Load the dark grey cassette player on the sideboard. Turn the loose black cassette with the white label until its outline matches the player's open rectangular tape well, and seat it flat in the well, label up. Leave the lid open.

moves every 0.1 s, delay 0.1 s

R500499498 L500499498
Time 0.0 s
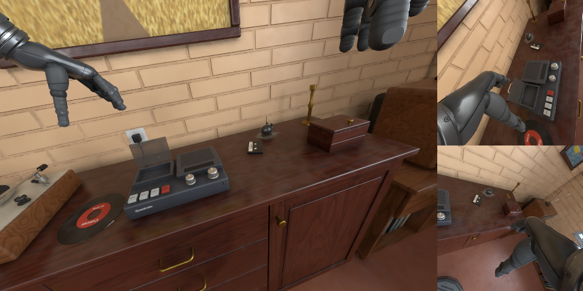C528 R534498292500600500550500587096t515488623i521606624m504606625r487607622l472604602e571491224 L427512334500600500450500413096t515512623i521394624m504394625r487393622l472396602e380517270

Lm500502500
Li498500500m500519499r500511501l500502501
L501498499i496500500m500544485r500542494l502524507
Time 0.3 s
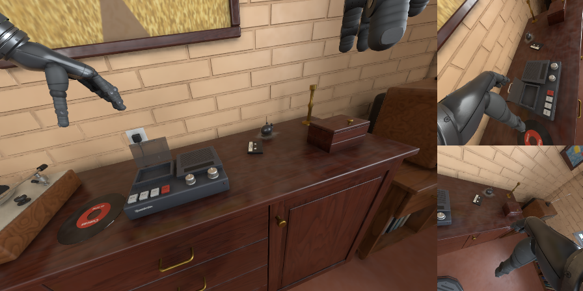C528 R534498292500600500550500587096t515488623i521606624m504606625r487607622l472604602e571491224 L427512334500600500450500413096t515512623i521394624m504395625r487393622l472396602e380517270

Li495500500m502555462r502563467l506554496
Lm502540456r503550448l507561468
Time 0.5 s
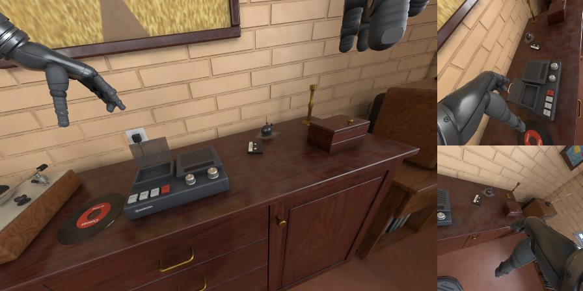C528 R534498292500600500550500587096t515488623i521606624m504606625r487607622l472604602e571491224 L427512334500600500450500413085t515512623i518395624m504428617r487423620l473411608e380517270

R501499499 Li498500500l505538455
Ll501511465
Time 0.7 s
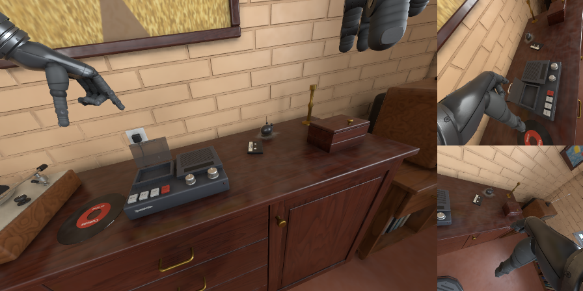C528 R534498292500600500550500587096t515488623i521606624m504606625r487607622l472604602e571491224 L427512334500600500450500413072t515512623i516396624m506455585r490460580l478459586e380517270

Lm500501494l500500486
Li500501500m500500495r500500495l500499494
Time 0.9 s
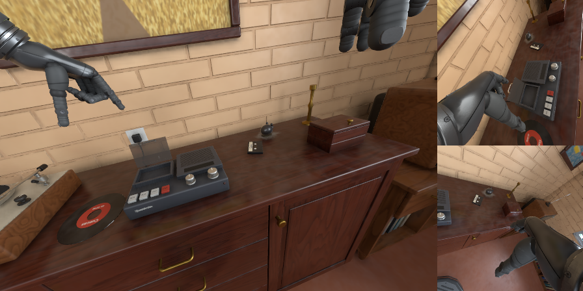C528 R534498292500600500550500587096t515488623i521606624m504606625r487607622l472604602e571491224 L427512334500600500450500413071t515512623i515395624m506457579r490460571l478462564e380517270

L510501503500503502500t500494501i500506501
L524506510500507505500t500489501i500509501
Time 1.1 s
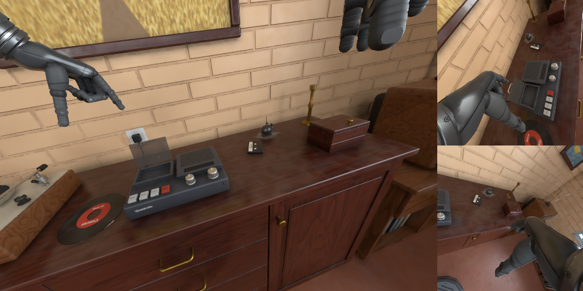C528 R534498292500600500550500587096t515488623i521606624m504606625r487607622l472604602e571491224 L427512334500600500450500413071t515512623i515396624m506457575r490460568l478462561e380517270

R501499498 L537511517501511507500t500494501i500506501
L544514521502514507500t500488502i500514502m500500499r500499498l500499499
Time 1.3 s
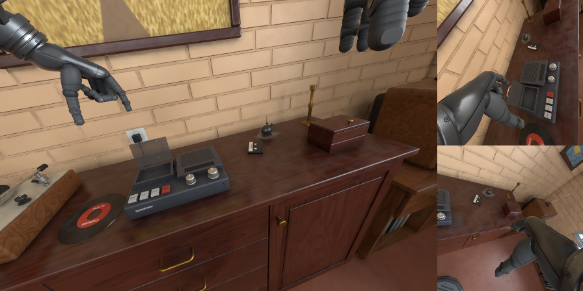C528 R534498292500600500550500587096t515488623i521606624m504606625r487607622l472604602e571491224 L433514337495600500445497417059t515504624i516403625m506456574r490460566l478461560e383515271

L548517522502515506500t500497500i500503500m501500500r500499500
L548520523503515505500t500490501i500509501m500500499r500500499
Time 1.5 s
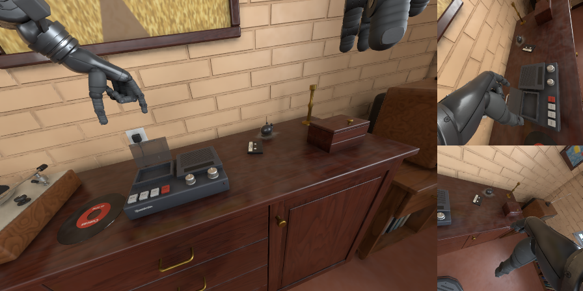C528 R534498292500600500550500587096t515488623i521606624m504606625r487607622l472604602e571491224 L442517342490600502437495423052t515500625i516409626m506456574r490460565l478461559e386511274

L548522522503516504500t500482500i500516500m500500497r500500497l501500498
L547523522503516503500t499500500i499500500m500500501r500500501l501501500
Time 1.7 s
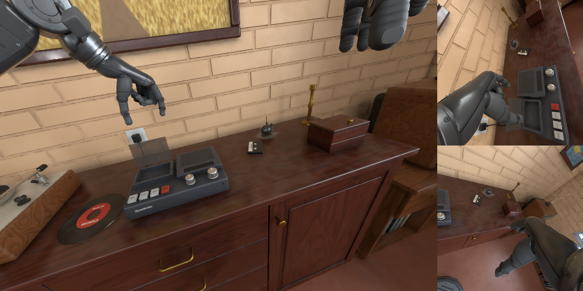C528 R534498292500600500550500587096t515488623i521606624m504606625r487607622l472604602e571491224 L451521347487599504429494430046t515496625i516412626m506456573r490460565l478460559e391509279

L547524522504516502500t500509499i500490499
L547525522504516502500i500486499m500500502r500500502
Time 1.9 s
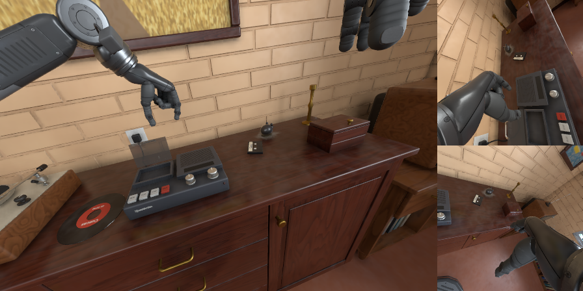C528 R534498292500600500550500587096t515488623i521606624m504606625r487607622l472604602e571491224 L461526351485599507422493438040t515491626i515416627m506457573r490460565l479461558e396507283

L546526521504517501500l500500501
L546526521504517500500
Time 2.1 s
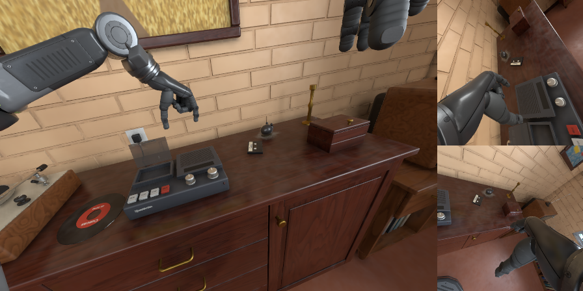C528 R534498292500600500550500587096t515488623i521606624m504606625r487607622l472604602e571491224 L470532356484598511415493447053t515500625i515406626m506457574r490460566l479461559e401506288

L545526521505517499500
L544526522505517499500
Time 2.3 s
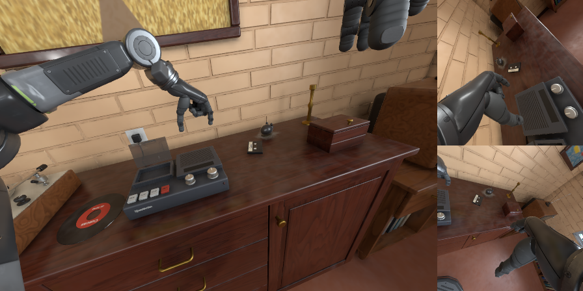C528 R534498292500600500550500587096t515488623i521606624m504606625r487607622l472604602e571491224 L479537361486598516410493458054t515501625i515406626m506457574r490460566l479461560e407507293

L544527522506517499500
L545527522506518499500
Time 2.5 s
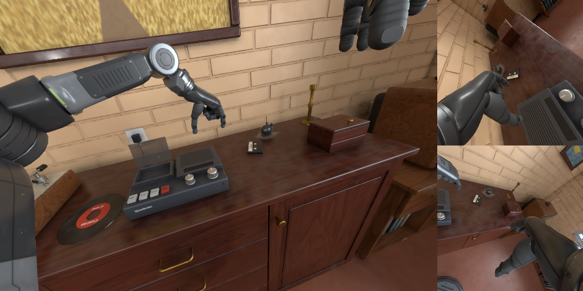C528 R534498291500600500550500587096t515488623i521606624m504606625r487607622l472604602e571491224 L488543366488597520405495469055t515501625i515406626m506457574r490460566l479461560e413508298

L544526522507519499500
L543525522508519499500
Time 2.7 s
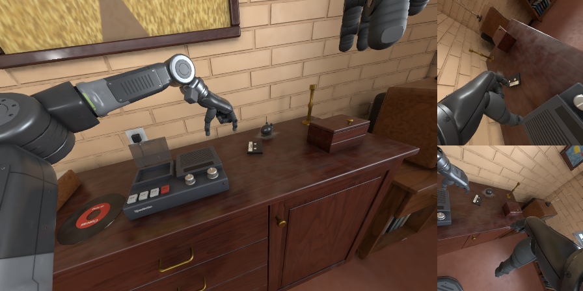C528 R533498291500600500550500587096t515488623i521606624m504606625r487607622l472604602e571491224 L497549371491596525402496481055t515501625i515406626m506457574r490460566l479461560e419511304

L541526522508518498500e531527526
L539527521508518498500
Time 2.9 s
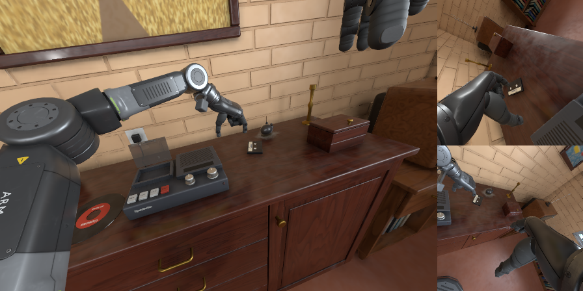C528 R533498291500600500550500587096t515488623i521606624m504606625r487607622l472604602e570491223 L506554376495595531400497494055t515501625i515406626m506457574r490460566l479461560e426514309

L534529519508516498500
L531529516507513498500
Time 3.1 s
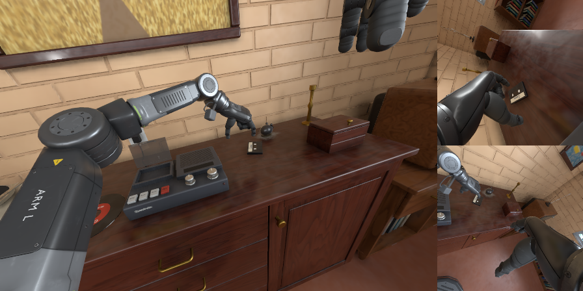C528 R533498292500600500550500587096t515488623i521606624m504606625r487607622l472604602e571491223 L514560380501593536400498506055t515501625i515406626m506457574r490460566l479461560e432520314

L525528513506510498500
L519527510504508498500
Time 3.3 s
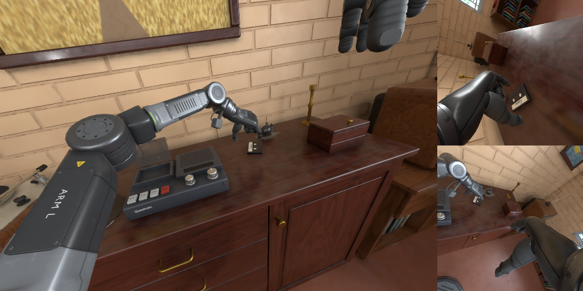C528 R533498291500600500550500587096t515488623i521606624m504606625r487607622l472604602e570491223 L520566384505592540401499515055t515501625i515406626m506457574r490460566l479461560e438525317

L514525507503505499500e512525509
L511523505502503499500e508528509
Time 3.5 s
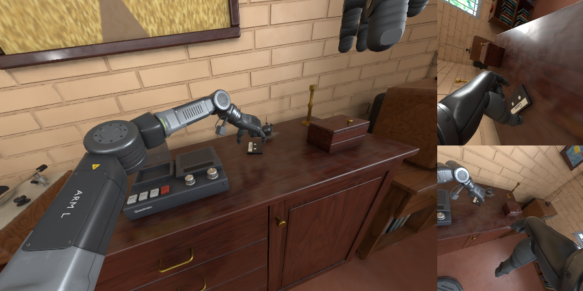C528 R533498291500600500550500587096t515488623i521606624m504606625r487607622l472604602e570491223 L524572386508591542402500520055t515501625i515406626m506457574r490460566l479461560e441530319

L507516502e506523508
L503506500
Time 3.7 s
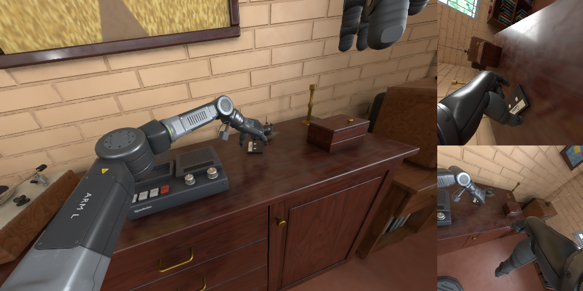C528 R533498291500600500550500587096t515488623i521606624m504606625r487607622l472604602e570491223 L526577387509590543402500522055t515501625i515406626m506457574r490460566l479461560e443535321

hold
hold
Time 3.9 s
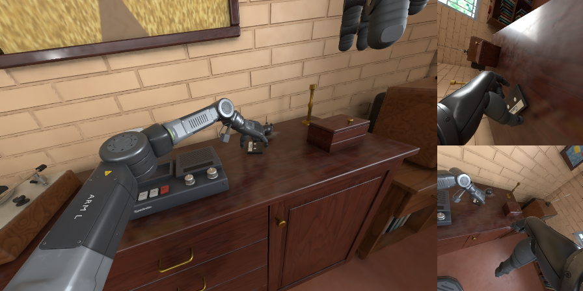C528 R533498291500600500550500587096t515488623i521606624m504606625r487607622l472604602e570491223 L526578387509590543402500522055t515501625i515406626m506457574r490460566l479461560e443537321

L500499499
hold
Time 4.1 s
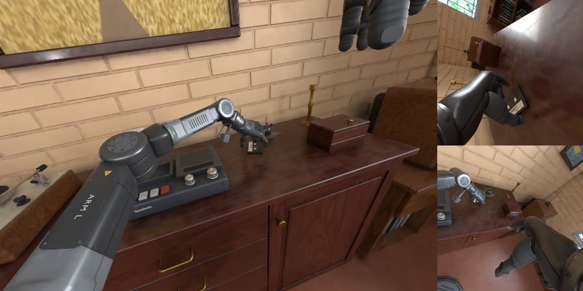C528 R533498291500600500550500587096t515488623i521606624m504606625r487607622l472604602e570491223 L526577387510590543402500522055t515501625i515406626m506457574r490460566l479461560e443537322

L501500499t500498500i500502500
L501503498t500496500i500504500l500500499
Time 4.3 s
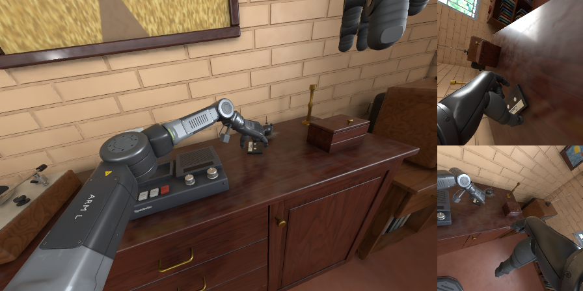C528 R533498291500600500550500587096t515488623i521606624m504606625r487607622l472604602e570491223 L526578388510590543402500522055t515501625i515406626m506457574r490460566l479461560e443538322

L502508498500501500500t500499500i500501500l500499500
L501510498t500498500i500502500
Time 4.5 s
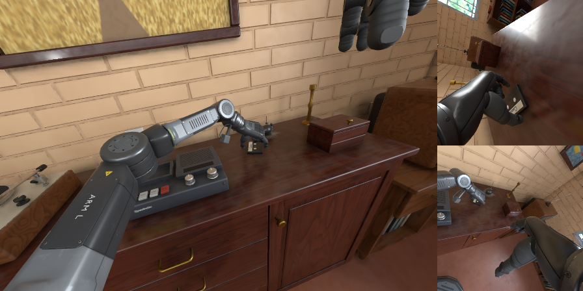C528 R533498291500600500550500587096t515488623i521606624m504606625r487607622l472604602e570491223 L526579388510590543402500522051t515498625i515408626m506457574r490460566l479461559e443538322

L501508498t500494500i500506500m500500498r500500498l500500499
L500504498t500499500i500501500m501500500r499500500l500501500
